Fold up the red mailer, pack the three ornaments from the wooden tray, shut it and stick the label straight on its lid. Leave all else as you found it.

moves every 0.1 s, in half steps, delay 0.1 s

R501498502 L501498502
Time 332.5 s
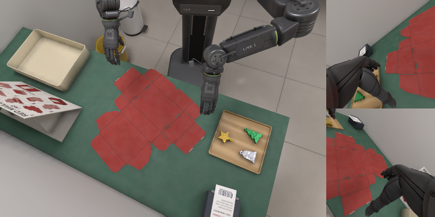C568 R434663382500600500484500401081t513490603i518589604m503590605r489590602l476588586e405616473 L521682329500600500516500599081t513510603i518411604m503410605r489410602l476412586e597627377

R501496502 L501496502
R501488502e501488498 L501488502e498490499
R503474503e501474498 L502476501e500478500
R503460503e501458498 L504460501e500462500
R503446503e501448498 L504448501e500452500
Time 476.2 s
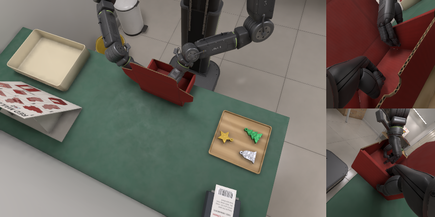C568 R453707376500600500592500460015t513543602i518570606m503570605r490569602l477574592e416646453 L486712365489599490572515568000t518463568i514459605m505464562r492466555l481468550e581661401

Rt506537474i499480495m500489497r500494500l500499500 Li498487502
Rt507535475i499483495m500491498r500494499 Li498487502
Rr500494499 Li498487502
Rt508536472r500497500 L502498501
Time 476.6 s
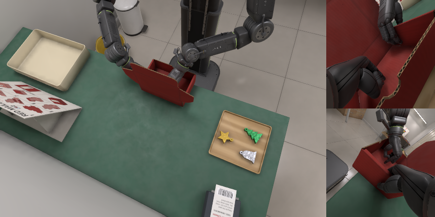C568 R452707376500600500592500460003t513547602i518563605m504563604r489563602l477570592e416646453 L486712364489599490572515568000t518463568i514458605m505464562r492466555l481468550e581661401

Rl500499500 L502476499
Ri500482495m500490497 L502444501500502500500
Rt506532474i499478494m500487496r501495499 L501408502498502501500i500500499
Rt504531475r501497499 L501384511497502503500i501507498e512492479
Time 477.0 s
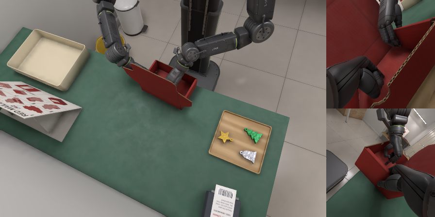C568 R453707375500600500592500460003t515550601i518566605m504565605r489563602l477569592e416646453 L486709364490599490572514568000t518463568i513450607m505464562r492466555l481468550e581661400

Rt504530476r500499499 L498372516495500505500i501508498e508492479
L489386532489500511500i501505499e502500501
L474410557480500521500i500501500
Rt503530476i501476494r500496500 L460440578473500530500
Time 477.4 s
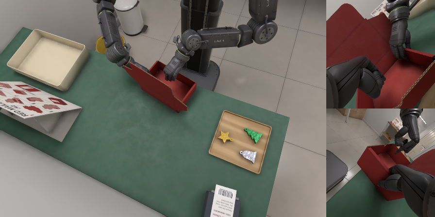C568 R453707376500600500592500460003t515550601i516566605m503564604r490562601l477569592e416646453 L485690366487598487572518567000t518463568i514460605m505464562r492466555l481468550e583660398

L448460589468500535500
L436482588466500538500
Rt503530477r500502500 L423504582465500538500e462516597
L421526567473502530500
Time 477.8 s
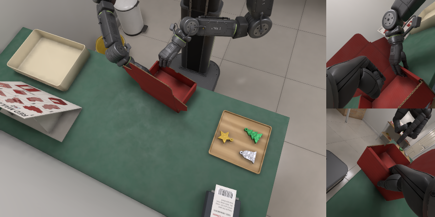C568 R453707376500600500592500460003t515550601i518566605m503564604r489561602l477569592e416646453 L477682377471592472567540563000t518463568i514460605m505464562r492466555l481468550e581663410

L427540544482502520500
Rt502530477i500477494m500488497r500497500 L447538525
Rt502529477r500495499 L470526510
hold
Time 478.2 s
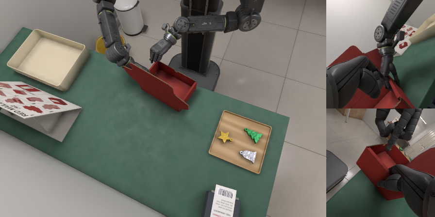C568 R453707376500600500592500460003t515550601i518566605m503564604r489563602l477569592e416646453 L466687385460583462561555557000t518463568i514460605m505464562r492466555l481468550e573664420

Rr500501500
L499500502
Rt502529478r501500500
Rt501529478r500496499
L507504498500508500500
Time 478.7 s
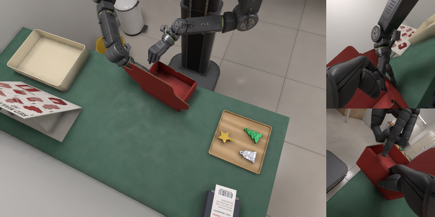C568 R453707376500600500592500460003t514550601i518566605m503564605r489563602l477569592e416646453 L464688385459583462561556556000t518463568i514460605m505464562r492466555l481468550e572665421

L515512492500520500500
Rt501528479m501488496r500499500 L518518488500526500500
L518520488500522500500
L512518493500514500500
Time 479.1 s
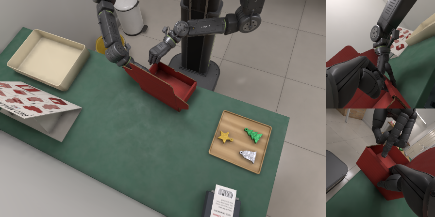C568 R453707376500600500592499460003t514550601i518566605m503564605r489562602l477569592e416646453 L465690385456583465565556551000t518463568i514460605m505464562r492466555l481468550e575664417

L507516498500508500500
L504516501
L504516501
L504516501
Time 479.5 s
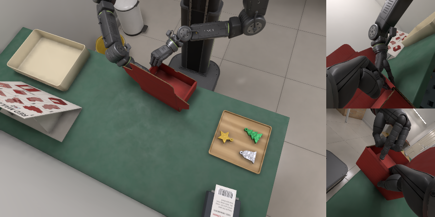C568 R453707376500600500592500460003t514550601i518566605m504564604r489562602l477569592e416646453 L466693384454583468568556547000t518463568i514460605m505464562r492466555l481468550e577664414

L504516499
L504518499
L504520499
L502524499
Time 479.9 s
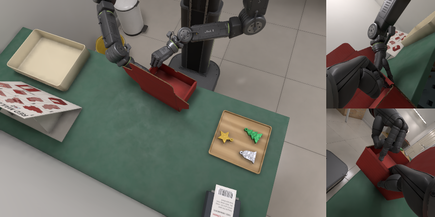C568 R453707376500600500592500460003t514549601i518566605m504564604r489562602l477569592e416646453 L466694384453582468568557547000t518463568i514458605m505464562r492466555l481468550e577664414

Rr501498499 L503528497
R502496501500498500500 L501530496i501504499
hold
Rt502529479r501495499
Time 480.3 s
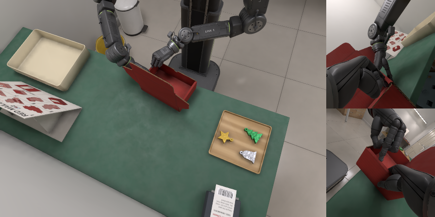C568 R453707376500600500592500460003t513549601i518566605m503564604r490562601l477569592e416647453 L467695384452582468567558546000t518463568i514455606m505464562r492466555l481468550e578663415

L498526493
Li501507498
Rt503529478r500498500 Li501508498
Li501509497
L498520493i501510497
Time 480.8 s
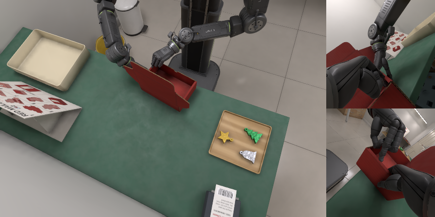C568 R453707376500600500592500460003t513549602i518566605m503564604r490562601l477569592e416647452 L467695384452581468567558546000t518463568i514454606m505464562r492466555l481468550e578664416

L498512493i501511497
L497504495i502511496
L499496496i502512496
L501490496i502512495
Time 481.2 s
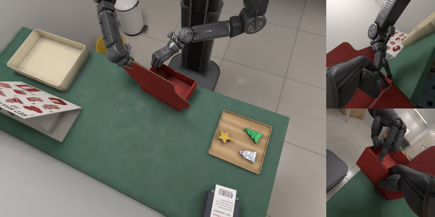C568 R453707376500600500592500460003t514549601i518566605m503564604r490562602l477569592e416647452 L467695384453582468567557546000t518463568i514456606m505464562r492466555l481468550e578664415

L502484499
R498496493500496500500 L496482493501496498500i502509496
R493496479500492500500 L485484479500490500500i501504498e477504487
R488498468500486500500 L477490464500486500500i499495503e461506489
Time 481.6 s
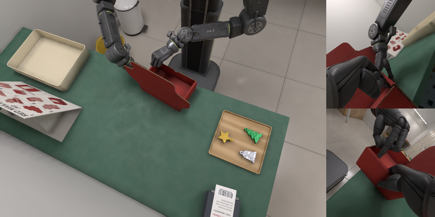C568 R453707375500600500592500461003t514549601i518566605m504564604r490562602l477569592e416646452 L466693383454583468568556547000t518463568i516467601m505464562r492466555l481468550e578664414

R485498458500484500500 L471494456500484500500
R483500456500482500500 L469494454500482500500i499494503
R483498456500482500500 L469494454500482500500i499496501
R483498456500482500500 L469494456500482500500
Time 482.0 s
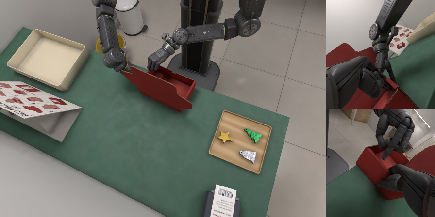C568 R451707370500600500595500468003t514549601i518566605m504564604r490562602l477569592e417646445 L462692377457583464564556553000t518463568i515462604m505464562r492466555l481468550e571665413

R483498456500482500500r500496499 L469496456500482500500
R487498465500486500500 L475496464500486500500
R494498478 L484496477
hold
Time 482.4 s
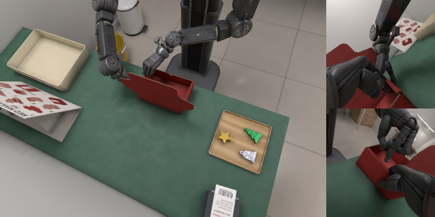C568 R448707363501600500597499478003t514549601i518566605m504564604r490562602l477569592e420645436 L457691370460583461559556559000t518463568i515462604m505464562r492466555l481468550e563665413

hold
hold
hold
hold
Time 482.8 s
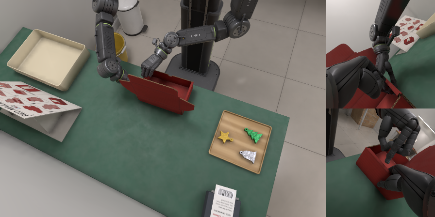C568 R447707361501600500598499479003t514549601i518566605m504564604r490562602l477569592e420644434 L456691368461583460558556560000t518463568i515462604m505464562r492466555l481468550e561665413

hold
R501498502 L504500499
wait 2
R501498502
hold
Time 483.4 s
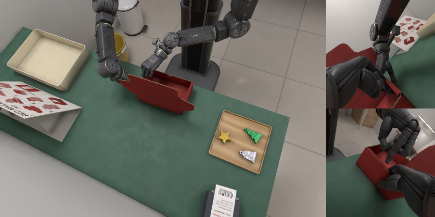C568 R447707362501600500598500479003t514549601i518566605m504564604r490562602l477569592e420644435 L456691368461583460558556559000t518463568i515462604m505464562r492466555l481468550e562665413

hold
Rt501521486i500484496m500491497r500497499 L503504503500498500500
Rt500507497i500495500m500497500r500499500 L505510505500496500500
Rt500499500i500501500m500501500r500501500l500501500 L505516505
Rt500499500i500501500m500501500r500502500l500502500 L505518504
Rt500499500i500502500m500502500r500502500 L504520501
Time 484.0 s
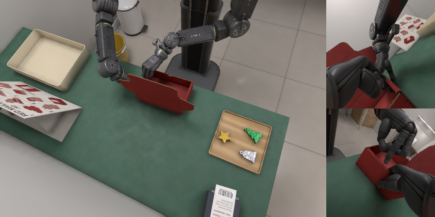C568 R447707362500600500598500479006t514548602i518567606m504565605r490563602l477569592e420644435 L457693368462583460557556560000t518463568i515462604m505464562r492466555l481468550e561665414

R502494501t500498499i500502500m500502500r500503500 L504520501
R502478501t499490500i500506500m500506500r500506500l500504500e484486500 L504520501e499500496
R502460501t499473500i500510500m500511500r500511500l500509498e470476502 L504524499
R500440500t499463502i500515500m500516500r500516501l500512496e460466503 Li500498501
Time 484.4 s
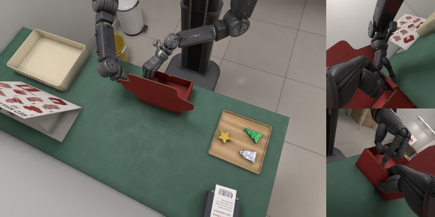C568 R447706362500600500598500479012t514545602i518570605m503568605r490566602l477572592e419644435 L457695369461583459557556560000t518463568i514460604m505464562r492466555l481468550e561665414

R500428500500500500500t499465502i500513499m500518500r500518500l500510496e454458502
R498418501500502500500t499472501i500510498r500512500l500507496e455456506
R493416502500508500500t500479500r500508500l499506497 Li500504499
R482434503501522498500t500485499r500504500
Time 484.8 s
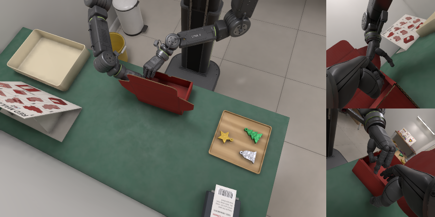C568 R447695362500600500598500479070t513505605i518587605m503588605r490586602l477584588e413638435 L457695369461582459556557560000t518463568i514454606m505464562r492466555l481468550e562665414

R471456506501536498500
R464472509501546498500t500496499 Li501506498
R460480510500550500500 Li501507498
R459484511500550500500
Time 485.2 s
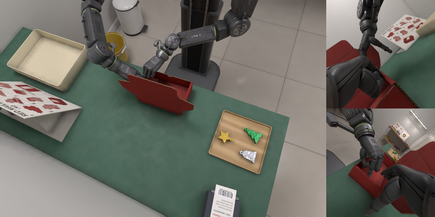C568 R444686363500600499593500464081t513490603i518589604m503589605r490590602l476588586e407634440 L457695369460582459556557560000t518463568i513454606m505464562r492466555l481468550e562665414

R457484511500552500500e481494553
R457486511501552498500 Li501509497
R458484509501552498500 Li502510497
R459484507501550498500
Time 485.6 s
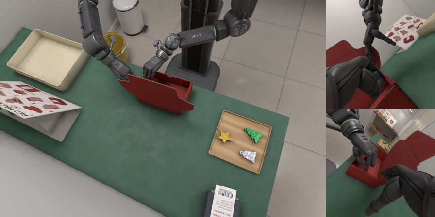C568 R437684365500600500579500439081t513489603i518589604m503589605r490590602l476588586e404633449 L457695369460582459556557560000t518463568i514454606m505464562r492466555l481468550e562665414

R462486504502548494500 Li502511496
R467490493505544483500 Li502512496
R472496480506538472500 Li502513495
R477498471506534464500
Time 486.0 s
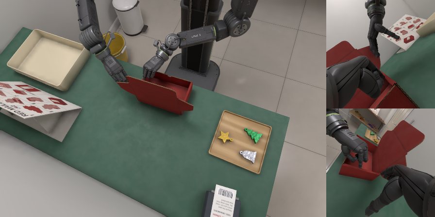C568 R431682366503600500560498420081t513489603i518589604m503589605r490590602l477588586e402631455 L457695369460582459556557560000t518463568i514455606m505464562r492466555l481468550e562665414

R478500467505532460500 Li502514495
R478500467505532460500r499501500
R478500467504532457500
R478500467506532458500m499501500 Li502517493
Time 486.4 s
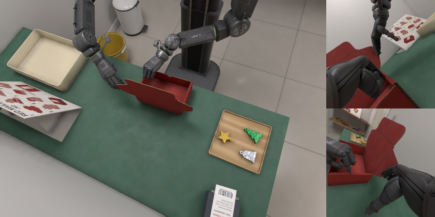C568 R428681362524597501544490411081t513489603i518589604m504589605r490590602l476588586e404633454 L457695369461582459556557560000t518463568i515455606m505464562r492466555l481468550e562665414

R478500467506532458500
R482502468505532460500i499500500 Li503518492
R480502467505532460500
R482502468505532460500i499503499
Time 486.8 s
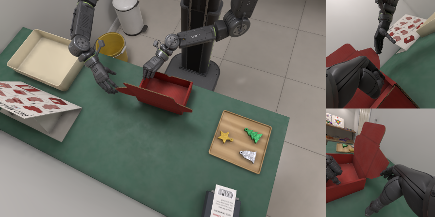C568 R426681357545589497525485404081t513489603i519587605m503590605r489590602l476588586e406636452 L457695369460582459556557560000t518463568i514456606m505464562r492466555l481468550e562665414

R482502468506532458500i499504499
R482502468506532458500i500501500
R483502470506532458500 Li504518492
R483502470505532460500
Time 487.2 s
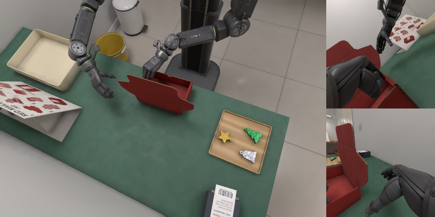C568 R423681351564577490504484401081t513489603i517590604m503590605r489590602l476588586e409640449 L457695368460582459556557560000t518463568i514456606m505464562r492466555l481468550e562665414

R483502470505532460500 Li504519492
R483502470505532460500 Li504519491
R483504470505532460500 Li505521490
R485504471505532460500 Li504520491
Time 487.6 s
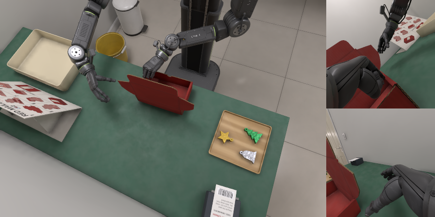C568 R420681347577561480484488402081t513489603i518589604m503590605r489590602l476588586e413642446 L457695368460582459556557560000t518463568i514457605m505464562r492466555l481468550e562665414

R485504471505532460500 Li505521490
R498504470504528464500
R512504472504522472500
R534508476501514482500 Li505521490
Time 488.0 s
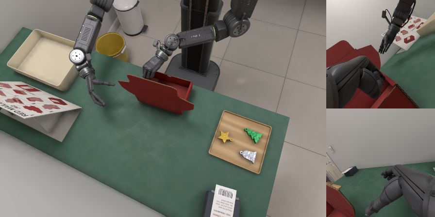C568 R418681341584544468466496406081t513489603i518589604m503590605r489590602l476588586e416645443 L457695368460582459556557560000t518463568i514457605m505464562r492466555l481468550e562665414

R548508476
R560508477 Li505521489
R560508479e514510496 Li505522489
R546506486
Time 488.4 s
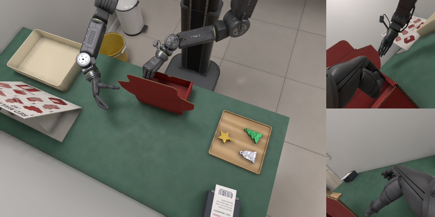C568 R424682337585537463460500408081t513489603i518589604m503590605r489590602l476588586e420648442 L457695368460582459556557560000t518463568i514458605m505464562r492466555l481468550e561665414

R527504493 Li505522488
L504520501501500496500i505523488
R504500499
hold
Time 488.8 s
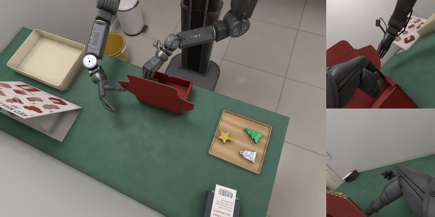C568 R430683336585537463460500408081t513489603i518589604m503590605r489590602l476588586e421648442 L457695368460582459556557560000t518463568i514458605m505464562r492466555l481468550e561665414

Li506523487
R502498501t500503501i500497501m500497500r500497500l500498501
R506498514502496501500t500505501i500495501m500495500r500495500l500496502 Li506524487
R513500528502494501500m500495500
R519502543t500505500i500494500m500495500r500496500
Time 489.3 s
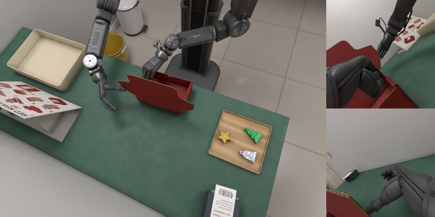C568 R430682336585537464461500408080t513493604i518585605m503586605r489586602l476585587e421648442 L457695368460582458556558560000t518463568i514458605m505464562r492466555l481468550e561665414

R524502548t500506500i500495500m500495500r500496500 Li506524486
R528502549t500505500i500495500m500495500r500496500
R533502547t499505500i500495500m500495500r500496500l500503498 Li506525486
R536504541t500505500i500495500m500495500r500496500
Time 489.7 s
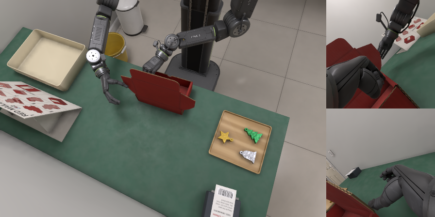C568 R434683344586538465462500407065t513502605i517579605m503580605r489582602l476584587e420649450 L457695368460582458556558560000t518463568i514459605m505464562r492466555l481468550e561665414

R540502534t500504500i500495500m500495500r500495500
R544502527t500504500i500494500m500495500r500495500
R547500519t501503500i500495500m500495500r500495500l500501500 Li506525486
R549498512t501502500i500495500m500495500r500495500
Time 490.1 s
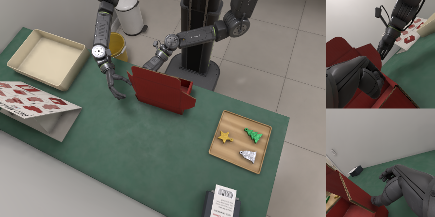C568 R439683349586538465462500407048t511513604i517572605m503574605r489576602l476587586e420650457 L457695368460582458556558560000t518463568i514459605m505464562r492466555l481468550e561665414

R548496505t501502500i500495500m500495500r500495500 Li506525485
R546492498t501502500i500495500m500495500r500495500 Li506525486
R543488493t502502500i500495500m500495500r500495500
R541486489i500495500m500495500r500495500
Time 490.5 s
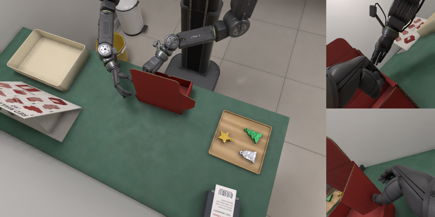C568 R446683350586538466463500407036t510518604i517566605m503568605r489570602l476588586e420651459 L457695368460582458556558560000t518463568i514459605m505464562r492466555l481468550e561665414

R537484485498500499500t502501501i500495500m500495500r500495500 Li506524486
R535486481i500495500m500495500r500495500
R531488479i500495500m500495500r500495500
R526490480500500500500t502500500i500495500m500495500r500495500e495494480
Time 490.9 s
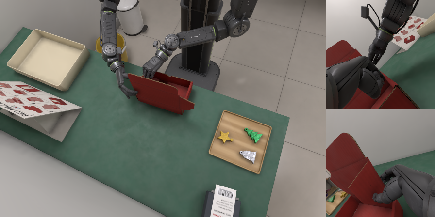C568 R451681348586537465463500407030t510519604i517560605m504562605r490564602l476588586e420651458 L457695368460582458556558560000t518463568i514459605m505464562r492466555l481468550e561665414

R521490483t502498500i500495500m500495500r500495500
R517492484i500495500m500495500r500495500
R514492485i501500500m500495500r500495500
R512494487t502499500i500501500m500495500r500495500
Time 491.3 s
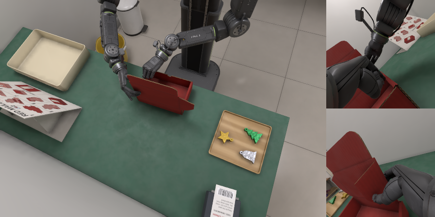C568 R454679345586537466463500407026t510516604i517555605m504556605r490558602l476588586e420650455 L457695368460582458556558560000t518463568i514459605m505464562r492466555l481468550e561665414

R510494488m500495500r500495500
Rm500495500r500495500
R506498493t502505500i500497500m500500499r500495500
R505500495t503513498i500494499m500500499
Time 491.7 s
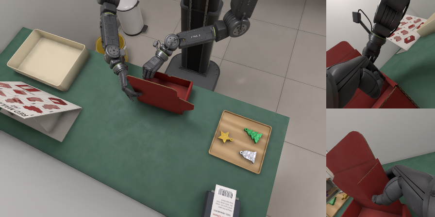C568 R455678343586537466463500407027t510514604i517556605m503551606r490551602l476588586e420650453 L457695368460582458556558560000t518463568i514459605m505464562r492466555l481468550e561665414

R505500495t504519496i500491497m500498498l500499500
Rt503517496m500496499r500497499
Rt502513497i500492498m500494499r500496498
Rt500508498m500494498r500495498
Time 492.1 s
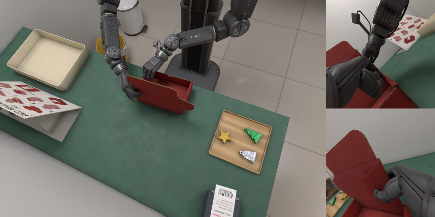C568 R456678343586537466463500407009t513528602i517549603m503549604r489549602l476587586e420650452 L457695368460582458556558560000t518463568i514459605m505464562r492466555l481468550e561665414

Rt500504499m500495499l501485506
Rt499502500i500497500r501498500
hold
Rr500499500l500497501
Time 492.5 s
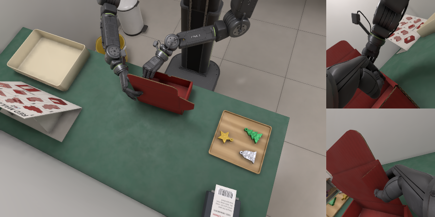C568 R456678343586537465463500407006t512528603i518546604m503546604r490546602l477574591e420650452 L457695368460582458556558560000t518463568i514459605m505464562r492466555l481468550e561665414

R501498498t500502500i500500499m500499500r499500500l500504499
R499496498t500500499i500501500m500501500r499501500l500507498
R498496501i500502500m500502500r500502500l500507498
R495498505t500499499i500503500m500503499r500503500l500505498
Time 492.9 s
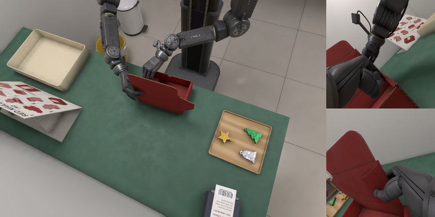C568 R456678343586537465463500407008t512527603i518547604m503547604r489547602l477578590e420650452 L457695368460582458556558560000t518463568i514459605m505464562r492466555l481468550e561665414

R494498507t501499500i500503500m500503500r500503500l500504499
R493498509t501495500i500508500m500508500r500507500l500504498
R492500508t501486501i500517501m500517501r500512500l500505498
R492500508t501477501i500521501m500518501r499517501l500506497
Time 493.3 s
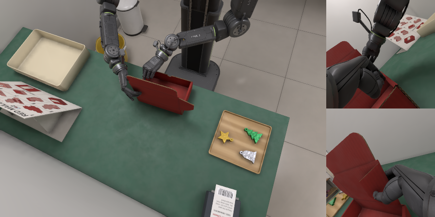C568 R455678344586538465463500407020t512521603i518554604m503553604r489552602l476583588e419649453 L457695368460582458556558560000t518463568i514459605m505464562r492466555l481468550e561665414

R492500508t501477500i500515501m500515501r500513501l500503498
R490500507t501482499m500508500r501509500l500499500
R488500507t501489498r501507499l500498501
R485500508t500495499l500498502
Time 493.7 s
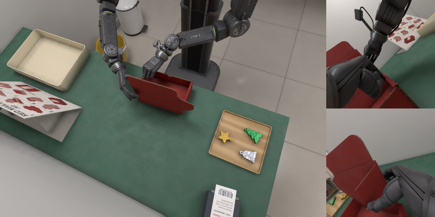C568 R453678345586537465463500407062t513496604i518571605m503571605r490568602l476586586e419649454 L457695368460582458556558560000t518463568i514459605m505464562r492466555l481468550e561665414

R483500508t500499500
R481500507t500503501l501496502
R482500505t500508501l500495502
R481500507t500509501l500496502
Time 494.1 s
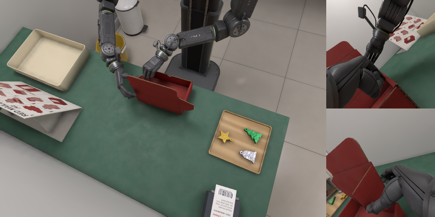C568 R450678346586537465463500407064t513495603i518572605m503572605r490572602l477582589e418649456 L457695368460582458556558560000t518463568i514459605m505464562r492466555l481468550e561665414

R481500507t500507501l500497501
R481500509l500498501
R475500509l500497501
R468500510l500497501
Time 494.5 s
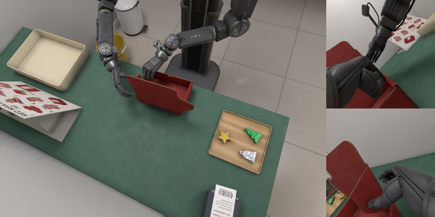C568 R447678347586537465463500407057t513502604i518572605m503572605r490572602l477577591e418649457 L457695368460582458556558560000t518463568i514459605m505464562r492466555l481468550e561665414

R460500508t500501500
R457500507t500502500
R468500503t500504500
R481500503
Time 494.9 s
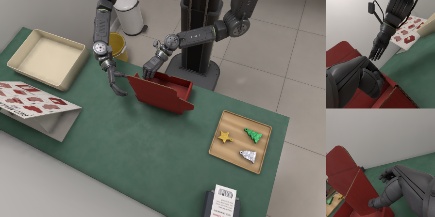C568 R441678349586537466463500407055t513504605i518572605m503572605r490572602l477575592e418648458 L457695368460582458556558560000t518463568i514459605m505464562r492466555l481468550e561665414

hold
hold
hold
hold
R481494507 L504508499
